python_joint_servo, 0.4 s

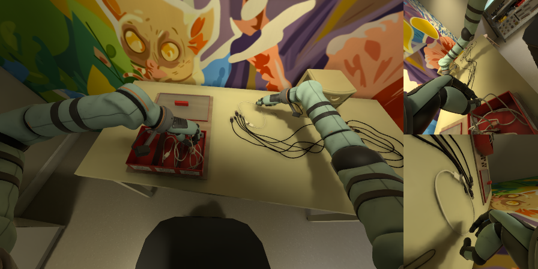R joints 58 41 -21 51 104 -69 -82, 703 -293 30, 53 -6 -85, 11 99 0, 6, tips 15 26 90, 15 53 92, 5 37 63. L joints 72 60 -54 132 95 -68 29, 399 44 165, 4 -7 -100, -25 97 -7, 0, tips 19 -36 104, 18 -47 105, 4 -43 102. Torso joints 171. Base. Head 2 44. Camera 187 2 533, 55 2 -84, 3 -100 -1
right.servo_j([1.014, 0.715, -0.374, 0.888, 1.815, -1.205, -1.426])
right.gripper.move(0.006)
right.move_thumb(0.015, 0.026, 0.090)
right.move_index(0.015, 0.053, 0.092)
right.move_middle(0.005, 0.037, 0.063)
left.servo_j([1.258, 1.046, -0.938, 2.302, 1.651, -1.185, 0.513])
left.gripper.move(0.000)
left.move_thumb(0.019, -0.036, 0.104)
left.move_index(0.018, -0.047, 0.105)
left.move_middle(0.004, -0.043, 0.102)
torso.move(0.171)
base.move(0.000, 0.000, 0.000)
head.move(0.028, 0.768)

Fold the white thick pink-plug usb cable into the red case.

right.servo_j([1.014, 0.715, -0.374, 0.890, 1.815, -1.204, -1.424])
right.gripper.move(0.007)
right.move_middle(0.005, 0.037, 0.062)
left.servo_j([1.196, 0.941, -1.007, 2.149, 1.407, -1.179, 0.381])
left.move_thumb(0.018, -0.037, 0.103)
left.move_index(0.017, -0.041, 0.103)
head.move(0.026, 0.766)
